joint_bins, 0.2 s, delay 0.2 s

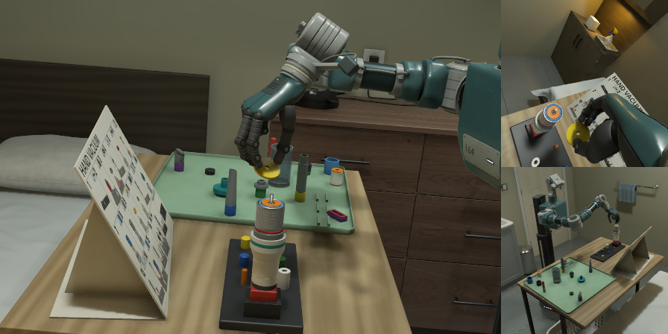R joints 93 16 -73 94 63 -88 57, 568 101 269, -1 1 -100, 95 31 0, 29, tips 15 25 124, 23 68 125, 6 69 125, -10 42 59, -22 41 54. Torso joints 644. Base. Camera 880 1192 615, -24 -92 -31, -97 23 7

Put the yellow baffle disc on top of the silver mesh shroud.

127 119 126 120 125 130 128 33 128 130 127 128 127 128 128 127 128 128 129 127 128 128 128 128 128 128 128
